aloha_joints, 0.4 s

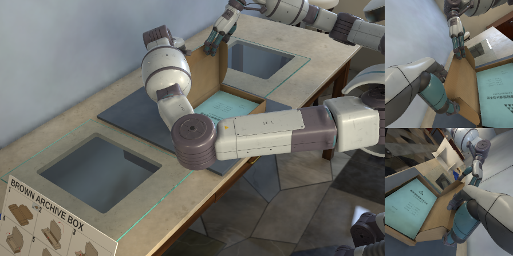R joints 100 38 -51 87 93 -76 -54, 834 -113 272, 30 8 -95, -2 100 7, 77, tips 13 7 152, 30 98 154, 11 111 154. L joints 110 45 -69 88 100 -54 -28, 858 117 282, 18 -19 -96, -42 87 -25, 78, tips 25 -10 154, 30 -108 155, 6 -109 155. Torso joints 402. Base. Camera -171 1246 1102, 53 -62 -59, -78 -63 -4
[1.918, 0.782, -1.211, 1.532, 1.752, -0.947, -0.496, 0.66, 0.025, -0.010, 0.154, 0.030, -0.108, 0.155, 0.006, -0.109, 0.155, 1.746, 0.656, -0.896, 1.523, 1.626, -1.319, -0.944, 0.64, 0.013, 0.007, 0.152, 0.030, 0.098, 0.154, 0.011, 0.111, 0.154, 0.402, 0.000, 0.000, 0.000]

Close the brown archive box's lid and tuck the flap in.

[1.917, 0.781, -1.212, 1.538, 1.748, -0.941, -0.485, 0.53, 0.029, -0.016, 0.154, 0.030, -0.107, 0.155, 0.006, -0.108, 0.155, 1.741, 0.659, -0.897, 1.538, 1.605, -1.294, -0.905, 0.61, 0.022, 0.014, 0.154, 0.030, 0.104, 0.155, 0.006, 0.115, 0.155, 0.402, 0.000, 0.000, 0.000]
